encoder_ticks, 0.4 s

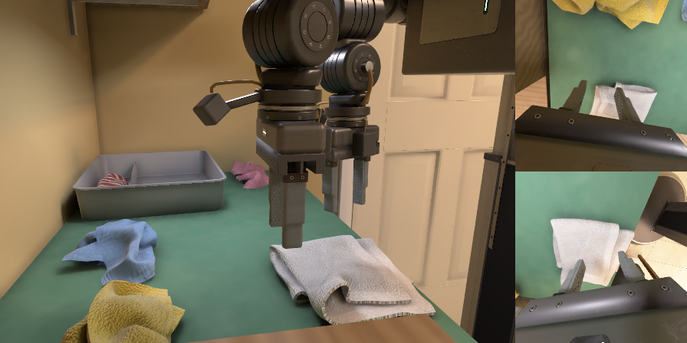R joints 89 -19 -111 88 -66 -1 79, 380 121 110, -1 6 -100, -88 -47 -2, 60. L joints 92 37 -109 99 -72 -1 -28, 522 287 141, 1 0 -100, 2 -100 0, 51. Torso joints 782. Base. Camera 617 674 301, -16 -96 -24, -99 16 0
3058,1837,784,3053,1300,2039,2947,60,3094,2475,812,3173,1225,2031,1733,51,782,0,0,2048

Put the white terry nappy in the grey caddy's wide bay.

3080,1830,728,3038,1355,2073,2728,60,3100,2473,798,3173,1235,2035,1736,51,782,0,0,2048
